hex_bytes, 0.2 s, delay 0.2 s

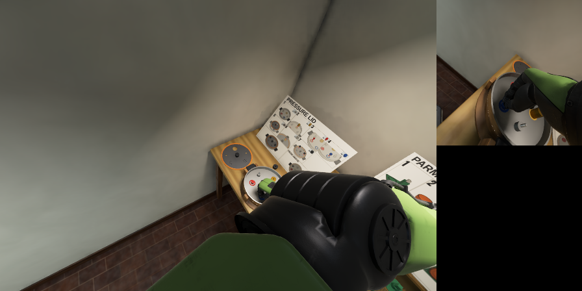R 206 772 272, 0 100 0, -59 0 81, 0, tips 12 42 124, 23 49 125, 5 51 124, -10 41 58. Base. Head -37 54. Camera 842, 0 81 58, 100 0 0

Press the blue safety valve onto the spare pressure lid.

7FC82C73C8217F46E69BF7F676080380488D7F87F986E806801804828800800800800800
